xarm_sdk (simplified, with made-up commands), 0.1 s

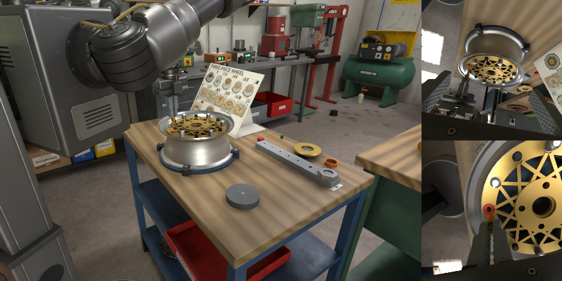R 377 -124 190, 0 0 -100, 94 -34 0, 6. L 535 111 306, -21 -60 -77, 94 -33 0, 110. Base. Camera -295 -621 477, 80 42 -43, 46 -89 -1
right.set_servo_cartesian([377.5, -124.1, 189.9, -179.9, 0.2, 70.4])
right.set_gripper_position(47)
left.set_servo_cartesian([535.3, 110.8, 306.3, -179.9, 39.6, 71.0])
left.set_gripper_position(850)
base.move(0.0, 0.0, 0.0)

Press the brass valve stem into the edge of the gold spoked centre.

right.set_servo_cartesian([374.8, -118.1, 175.3, -179.9, -0.1, 70.4])
right.set_gripper_position(3)
left.set_servo_cartesian([535.4, 109.7, 306.5, -179.9, 39.6, 71.0])
base.move(0.1, 0.0, 0.0)
